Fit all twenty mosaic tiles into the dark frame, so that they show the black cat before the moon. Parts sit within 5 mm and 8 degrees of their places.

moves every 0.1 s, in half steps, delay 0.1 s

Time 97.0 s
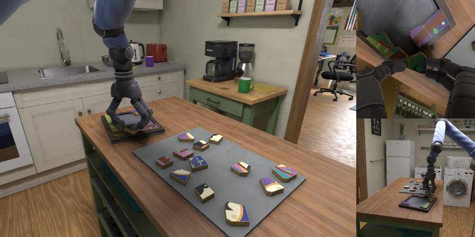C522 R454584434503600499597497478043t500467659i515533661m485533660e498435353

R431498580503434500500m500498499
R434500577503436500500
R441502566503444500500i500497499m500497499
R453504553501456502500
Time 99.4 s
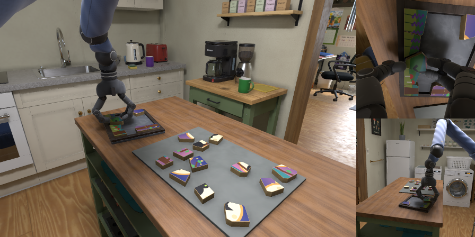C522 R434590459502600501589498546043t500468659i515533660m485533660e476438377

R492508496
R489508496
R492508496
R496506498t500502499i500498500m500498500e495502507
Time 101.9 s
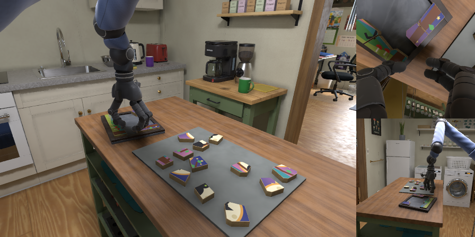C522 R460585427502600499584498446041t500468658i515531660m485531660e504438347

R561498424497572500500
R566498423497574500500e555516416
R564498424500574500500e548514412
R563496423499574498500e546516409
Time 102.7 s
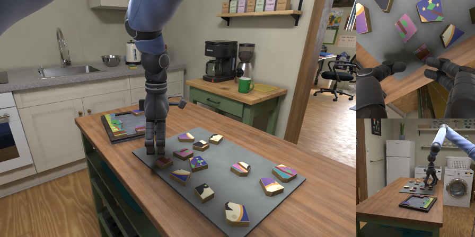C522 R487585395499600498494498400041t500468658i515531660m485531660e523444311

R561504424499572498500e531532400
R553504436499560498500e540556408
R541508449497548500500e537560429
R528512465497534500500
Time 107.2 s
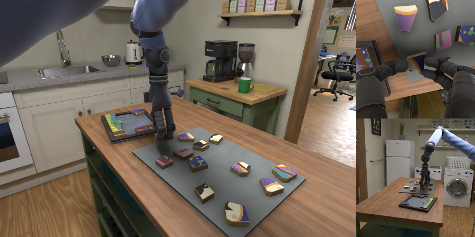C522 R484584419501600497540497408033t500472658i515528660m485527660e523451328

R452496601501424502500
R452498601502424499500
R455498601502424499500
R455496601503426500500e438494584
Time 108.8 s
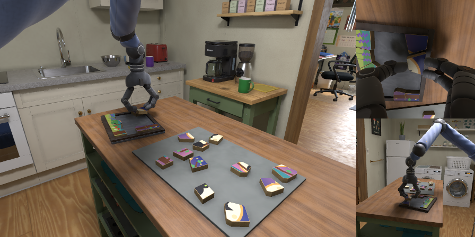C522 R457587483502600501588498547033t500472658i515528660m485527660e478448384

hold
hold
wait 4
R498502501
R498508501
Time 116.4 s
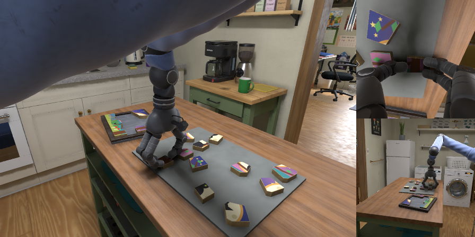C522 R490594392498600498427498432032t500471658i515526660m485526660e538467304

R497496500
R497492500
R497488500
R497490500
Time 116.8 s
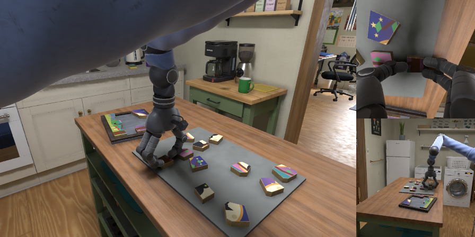C522 R490593392498600498427498432032t500471658i515526660m485526660e538467303

hold
hold
R491478511500494500500
R481462521500486500500t500504499i500497499m500497499
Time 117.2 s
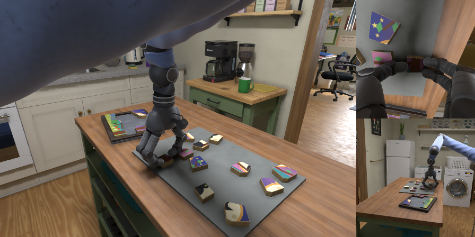C522 R489591392498600498428497431032t500471658i515526660m485526660e537466303

R468460540499472498500t500503499e480468541
R457470558499458498500i500498499m500498499e472468566
R442480580500442500500e466474592
R430490594500432500500i500498500e461480609
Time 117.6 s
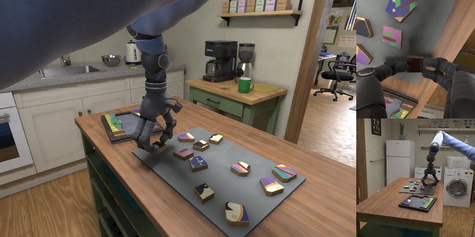C522 R483585402499600498447497416032t500471658i515526660m485526660e533460312

R427494599500428500500t500502500e455484617
R425498598500426500500m500498500e448488612
R425498598503426500500t500502499e445490605
R429500595503430500500e442492599
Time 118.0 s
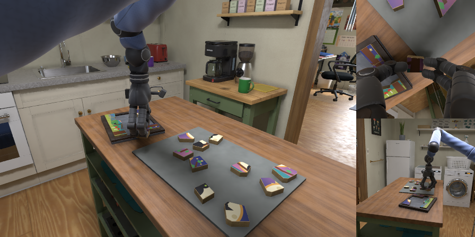C522 R467584424500600496500496400032t500471659i515526660m485525660e522455338

R438502582502440499500i500499499
R451504566502452499500
R467504544503466500500
R480504525501480502500
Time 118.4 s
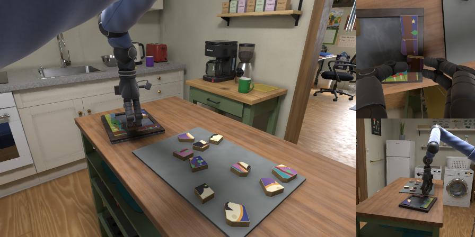C522 R455585441502600497541496409032t500471659i515526660m485526660e509453358

R491506511501492502500
R495506504
R497504500503500500500
R497502500
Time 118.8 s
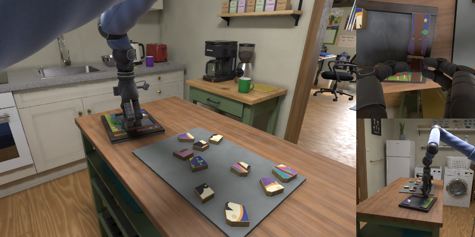C522 R454587443501600498546497411032t500471659i515526660m485526660e507454361

hold
hold
hold
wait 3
R494500500499500498500
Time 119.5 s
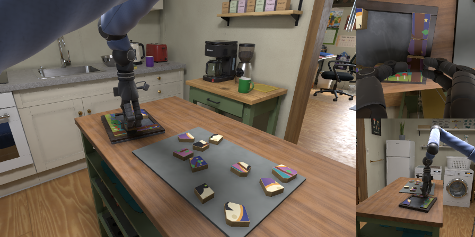C522 R454587443501600498546498411032t500471659i515526660m485526660e508455361

R493500498
R495504497
R496506498
R497510500
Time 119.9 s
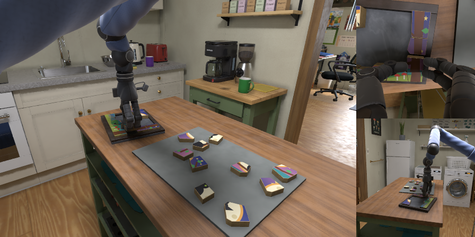C522 R453588442501600498546497411032t500471659i515526660m485526660e507455362

R498510501
R498508501
R497506500
R499508496
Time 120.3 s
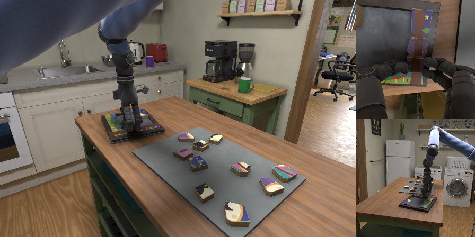C522 R453591442501600498546497411032t500471659i515526660m485526660e508457363

R502508490
R502508493
R500506497
R497504500
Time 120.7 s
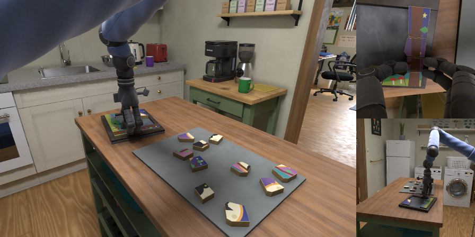C522 R454593441501600498546498411032t500471659i515526660m485525660e509458362

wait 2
R497498500t500501499m500499499
R497496500t500501500i500499500
Rt500499500i500501500m500501500
Rt500498500i500503500m500503500
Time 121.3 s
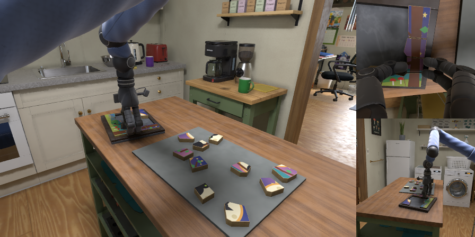C522 R454593441501600498546497411032t500471659i515526660m485525660e509458362

Rt500496500i500504500m500504500
Rt500498500m500504500
Ri500502500
hold
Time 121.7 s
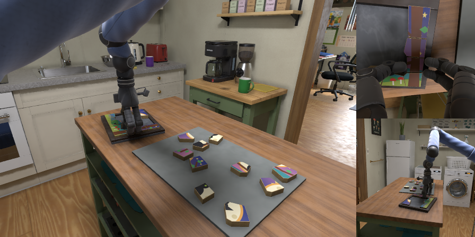C522 R454593441501600498546497411039t500468659i515530660m485530660e509458362

R497496500
R497490500
R499484498500502500500t500497500i500504500m500504500
R508476494500506500500e503486485
R517470486500514500500m500503500
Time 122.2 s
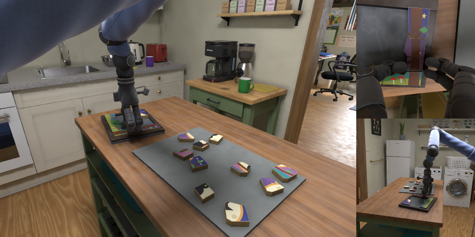C522 R454591441501600498545497411042t500467659i515532660m485532660e509456361

R535470473500526500500
R556476458500538500500
R578484444500550500500
R593492434500560500500e558514408
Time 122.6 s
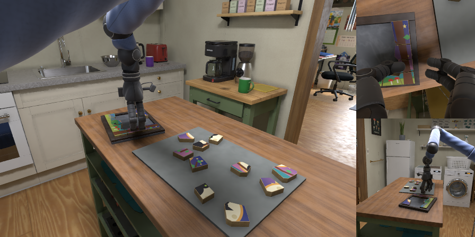C522 R462586435501600498529498404045t500465659i515534660m485534660e514455352

R595498430498566501500e556516402
R595498430497566500500e552520403
R598500430499566498500e549524400
R594504431499564498500e545526401
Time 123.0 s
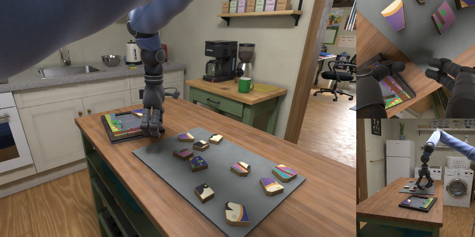C522 R483585420499600498481497402046t500465659i515534660m485534660e527458330

R580506440499554498500e535526418
R562508453499542498500e525522437
R542510469499530498500
R524510482499518498500
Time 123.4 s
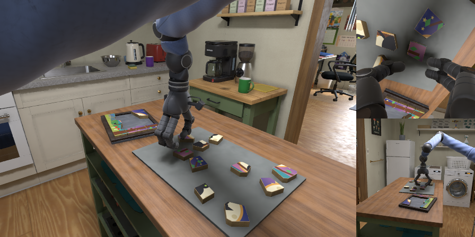C522 R503587406498600498440497420046t500465659i515534660m485534660e535464309

R509508492499508498500
R502506499
R497504500
hold
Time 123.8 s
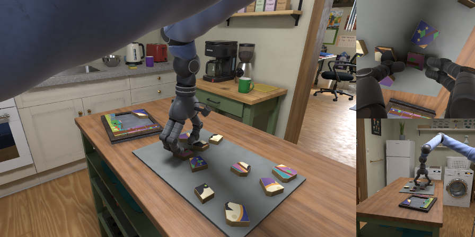C522 R505589404498600498436497423046t500465659i515534660m485534660e536465308

R497500500
hold
hold
R496496501
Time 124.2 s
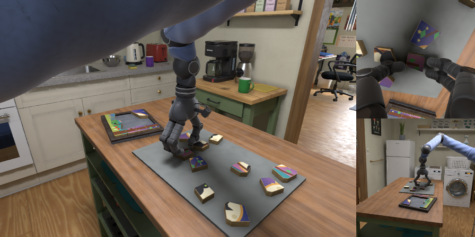C522 R505590404498600498436497423046t500465659i515534660m485534660e536466308

hold
hold
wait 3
R497504500
R499512498500502500500
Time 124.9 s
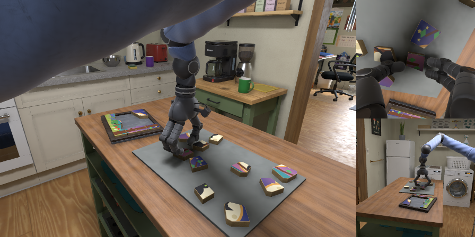C522 R505590404498600498436497423046t500465659i515534660m485534660e536465309

R499514498
R500512500
R498506501
R496502501
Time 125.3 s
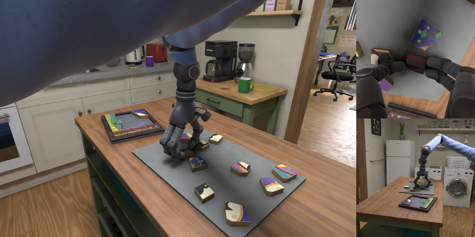C522 R505593404498600498435497424046t500465659i515534660m485534660e537467309

R496500501
Rt500506500i500492500m500491500
Rt500499501i500499500m500499500
Rt500503499i500496499m500496499
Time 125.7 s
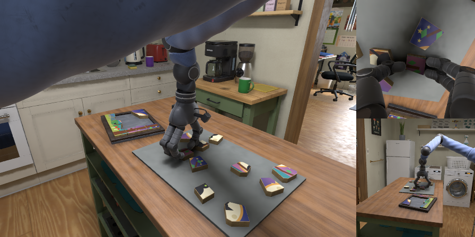C522 R505594404498600498436497424039t500468659i515530660m485530660e537468309

Rt500505500i500495500m500495500
Ri500495500m500495500
Rt500500499i500499500m500499500
Rt500502498m500498498
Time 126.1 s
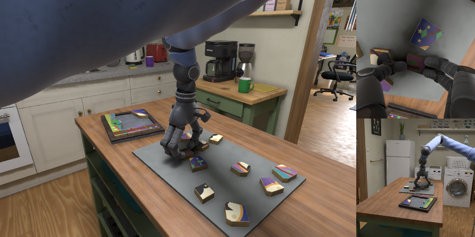C522 R505594404498600498435497424037t500469660i515529661m485529661e537468309

Rt500504498i500497498m500497498
Rt500505498m500496498
hold
R497496500t500506498i500496498m500495498
hold
R497492500
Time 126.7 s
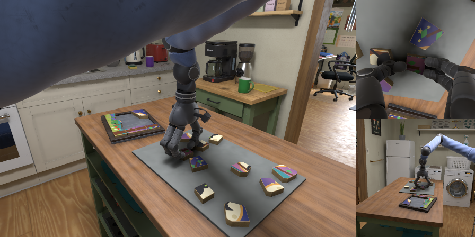C522 R505594404498600498436497424038t500468659i515529660m485529660e537468309

R497488500
R497488500
hold
hold
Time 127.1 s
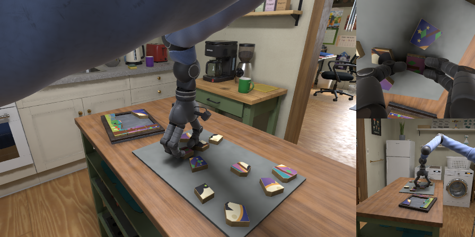C522 R505592404498600498436497424038t500468659i515529660m485529660e537467309

hold
hold
R489480509500506500500
R479462518500514500500t500505498i500497499m500496499e489482512
R462460535500526500500t500504498e486480530
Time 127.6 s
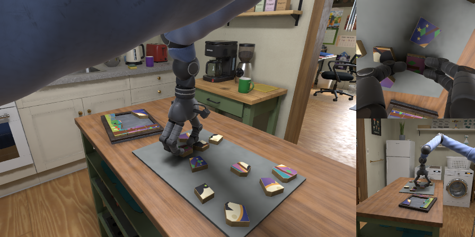C522 R504590406498600498433497426038t500468659i515529660m485529660e536467309

R448468553500538500500i500498499m500497499e486492551
R433480573500552500500t500503499e482504578
R418492586500564500500e478512595
R412496591500568500500e475516600
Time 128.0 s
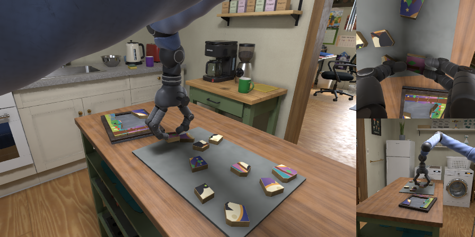C522 R492584418498600498413497452038t500468659i515529660m485529660e532463321

R410496592501568502500e471520601
R411498589501568502500i500498500e467518597
R412498591501568502500m500498499e447492598
R412496591503568500500e440492599
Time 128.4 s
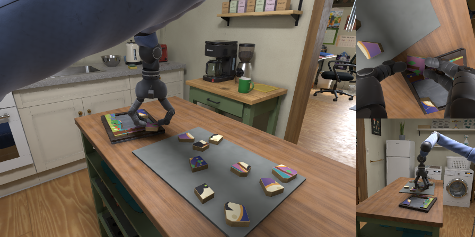C522 R473584438497600499400497501038t500468659i515529660m485529660e525466344

R410496592502568499500e445510596
R412498591501568502500e448528594
R413500589501568502500e443526590
R413500590503568500500e425500588
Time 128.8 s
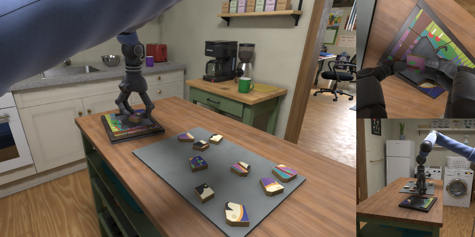C522 R454584459497600500414498550038t500468659i515529661m485529660e512466366

R412500588503566500500e419500584
R424500575502556499500
R443504559502544499500
R461504541503532500500
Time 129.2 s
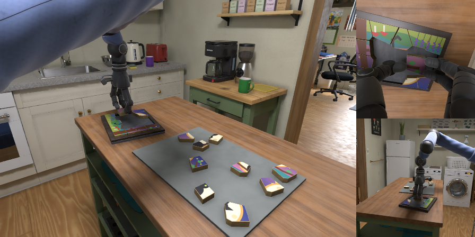C522 R437585476499600501445499583038t500469659i515529661m485529660e495468384

R475506524503520500500
R488506510503508500500
R494506502
R499504498
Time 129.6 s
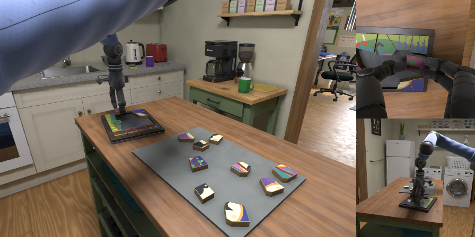C522 R433587481499600502456498590038t500469659i515529661m485529660e490472390

hold
R500500500
hold
hold
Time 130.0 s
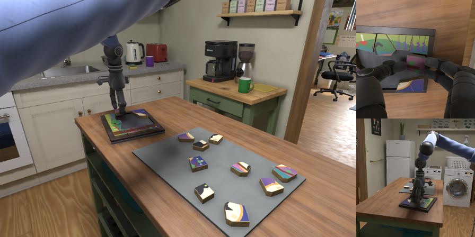C522 R433587481499600503456497590038t500469659i515529661m485529660e491473390

hold
hold
hold
R499498498
hold
R499498498
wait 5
R497500503
R496500508
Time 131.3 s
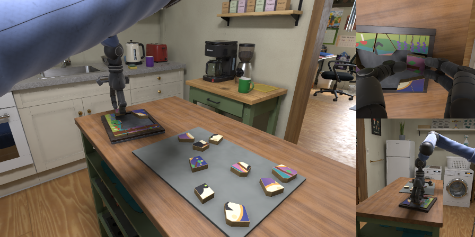C522 R433587481499600503456497590038t500469659i515529661m485529660e491473390

R496502508
R497506503
R499510498
R499510498
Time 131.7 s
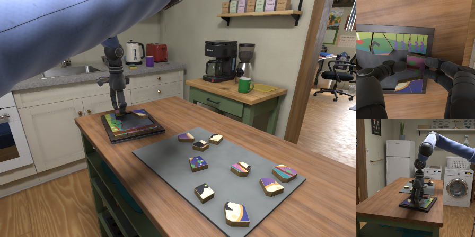C522 R433589483499600503456497590038t500469659i515529661m485529660e490474391

R499510498
R497508500e498504504
R493506501
R490506503
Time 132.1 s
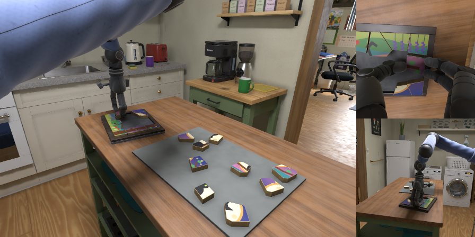C522 R433591483499600503456497590038t500469659i515529661m485529660e490475392

R491508502
R496504501t500502499m500498500
R497500500t500501500i500499500m500499500
Rt500499500i500501500m500501500
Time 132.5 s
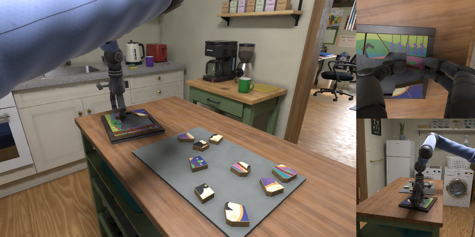C522 R432593483499600503456497590038t500468659i515529661m485529661e490476393

Rt500498500i500503500m500503500
Rt500496500i500504500m500504500
Rt500497500i500504500
hold
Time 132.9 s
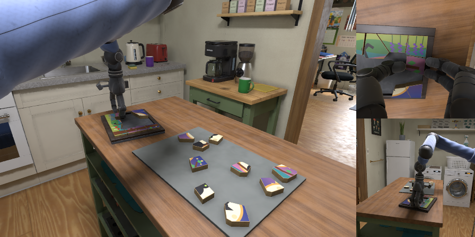C522 R432593483499600503456497590043t500466659i515532661m485532661e490476393

hold
R499490498
R500482497t500499500i500502500m500502500
R507474489
R516470479
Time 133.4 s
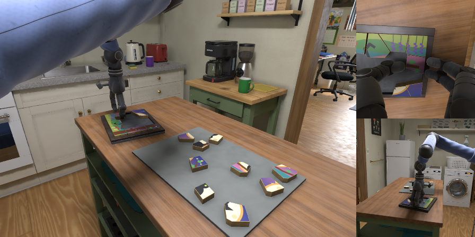C522 R432591483499600503456497590047t500464659i515534661m485534661e490474391

R533470462
R550476444e550482447
R569484423e567484430
R580492409e579494417
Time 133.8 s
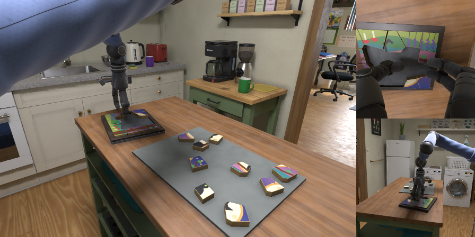C522 R441585473499600503456497590048t500464659i515535661m485535661e501469379

R586496403e581496407
R587498402e577498403
R586498403e570498401
R583500403497502500500e564500399
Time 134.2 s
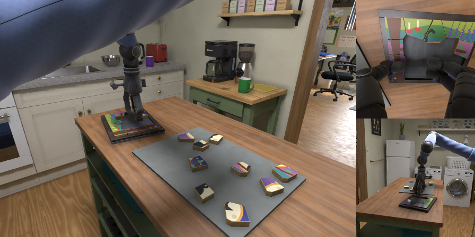C522 R458585454499600504456496590048t500464659i515535661m485535661e515468363

R584498405e558500395
R587498402e556502390
R584498405e550504389
R586498403e545506386
